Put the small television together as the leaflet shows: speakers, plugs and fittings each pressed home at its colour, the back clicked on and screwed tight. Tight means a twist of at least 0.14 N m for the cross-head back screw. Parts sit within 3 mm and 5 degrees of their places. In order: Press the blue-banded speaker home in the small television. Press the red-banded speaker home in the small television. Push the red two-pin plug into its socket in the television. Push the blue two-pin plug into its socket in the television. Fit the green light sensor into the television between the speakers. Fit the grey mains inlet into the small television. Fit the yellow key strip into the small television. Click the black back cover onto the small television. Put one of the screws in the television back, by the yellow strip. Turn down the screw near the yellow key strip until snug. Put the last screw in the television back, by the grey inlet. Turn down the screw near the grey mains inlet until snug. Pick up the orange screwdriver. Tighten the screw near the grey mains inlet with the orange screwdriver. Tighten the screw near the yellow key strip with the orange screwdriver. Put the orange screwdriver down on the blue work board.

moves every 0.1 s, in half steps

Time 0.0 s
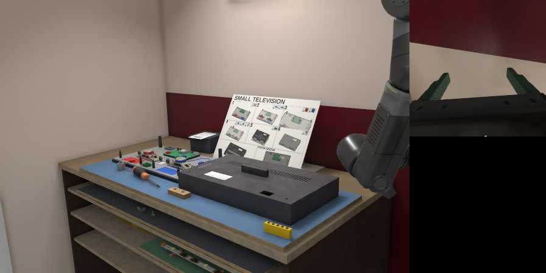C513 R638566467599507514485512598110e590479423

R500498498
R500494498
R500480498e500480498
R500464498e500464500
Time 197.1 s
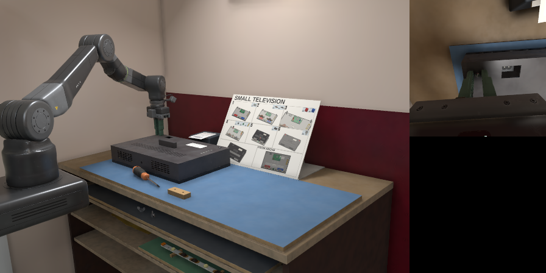C513 R444598692500600500578500438015e400498620

R501498498500380500500
R500498497500380500500
R500498497500380500500
R500498497500380500500
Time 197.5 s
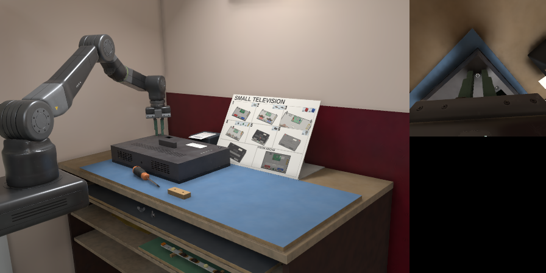C513 R444598692500600500597500523015e401498621

R500498497500380500500
R500498497500380500500
R500498497500380500500
R500498497500380500500
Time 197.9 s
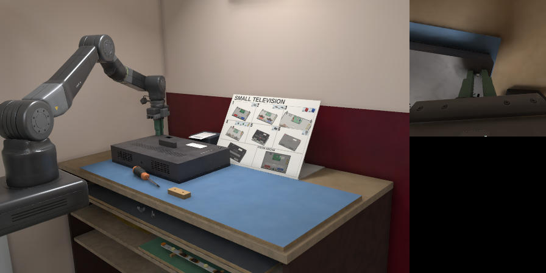C513 R444598692500600500542500591015e401498621

R500496497500380500500
R500496497500380500500
R500498497500380500500
R500498497500380500500
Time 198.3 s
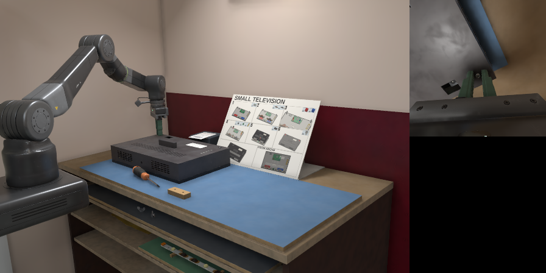C513 R444598692500600499455501589015e400498621

R500498497502388501500
R501498498502430501500
R502498497500476500493
R500498497500496500500
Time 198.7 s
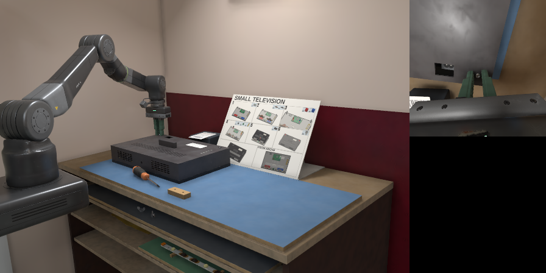C513 R444598692500600500416500554015e401498621

hold
hold
hold
hold
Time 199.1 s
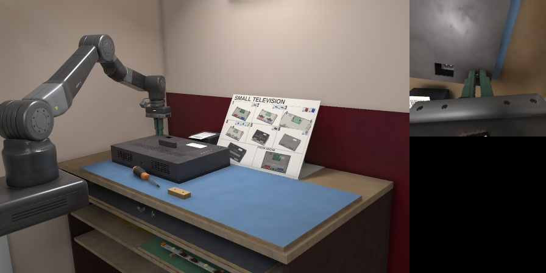C513 R444598692500600500416500554008e400498621

R501498498500500500497
hold
hold
R500498497501550498500
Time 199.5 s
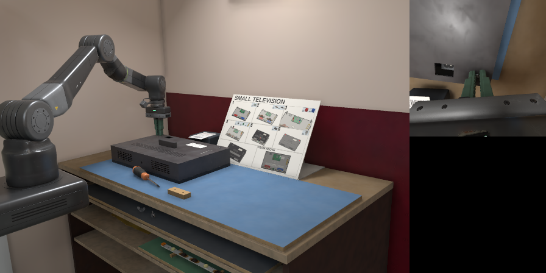C513 R444598692500600499418500557008e401498621

R500498497501600498500
R500498497500620500500
R500498497500620500500
R501498496500620500500
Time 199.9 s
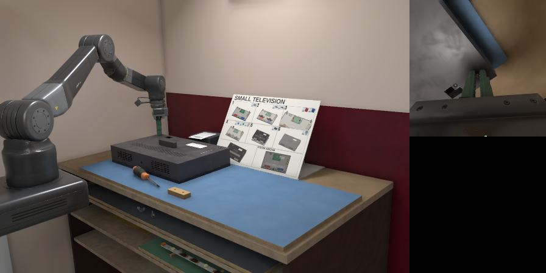C513 R444598692500600500492500600008e400498621

R501498496500620500500
R501498496500620500500
R501498496500620500500
R501498496500620500500
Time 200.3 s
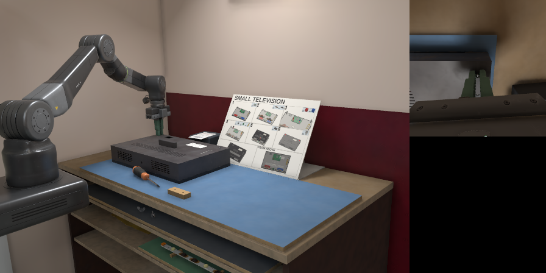C513 R444598692500600500573500568008e400498621

R501498496500620500500
R501498496500620500500
R499498494500620500500
R499498494500620500500
